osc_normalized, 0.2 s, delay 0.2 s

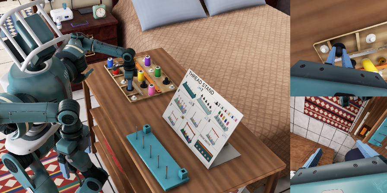R 414 -290 369, 0 0 -100, 0 100 0, 110. L 156 553 55, 0 0 -100, -37 93 0, 19. Base. Camera 953 -899 1220, -35 72 -60, 90 43 0

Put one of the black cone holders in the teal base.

[0.000, 0.000, 0.000, 0.000, 0.000, 0.000, -1.00, 0.218, -0.186, 0.070, 0.003, -0.001, 0.015, 1.00, 0.000, 0.000, 0.000]
